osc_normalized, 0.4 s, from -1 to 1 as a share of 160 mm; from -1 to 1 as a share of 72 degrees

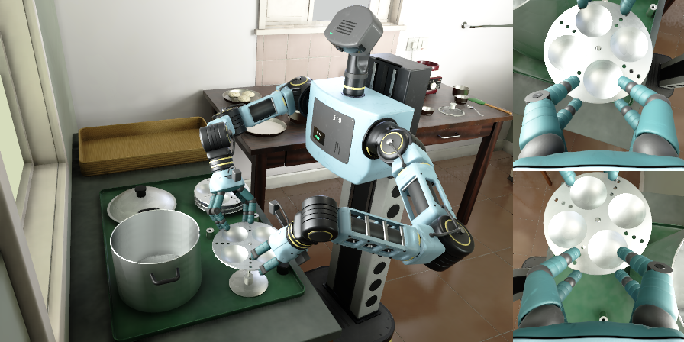R 486 136 146, -1 57 -82, 100 3 0, 50, tips 19 -33 131, 19 33 131, -19 33 131, -19 -33 131. L 469 290 146, 10 -56 -82, -98 -18 0, 50, tips 19 33 131, 19 -33 131, -19 -33 131, -19 33 131. Base. Camera 848 902 767, -42 -77 -49, -89 45 4

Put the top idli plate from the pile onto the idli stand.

[-0.001, 0.002, -0.151, 0.000, 0.000, 0.000, 0.11, 0.000, 0.000, 0.000, 0.000, 0.000, 0.000, 0.000, 0.000, 0.000, 0.000, 0.000, 0.000, 0.001, -0.003, -0.151, 0.000, 0.000, 0.000, 0.10, 0.000, 0.000, 0.000, 0.000, 0.000, 0.000, 0.000, -0.004, -0.007, 0.000, 0.000, 0.000, 0.000, 0.000, 0.000]
